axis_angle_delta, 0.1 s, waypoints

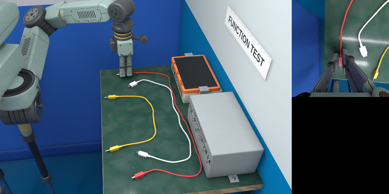R 523 248 23, 0 0 -100, 33 -94 0, 10. Base. Camera 698 -650 685, -8 75 -66, 99 10 0

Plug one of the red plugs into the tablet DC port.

position: 1.2 0.0 2.3; rotation: 0.00 0.00 -1.00 16.5; gripper: 0.0
base: 0.0 0.0 0.0
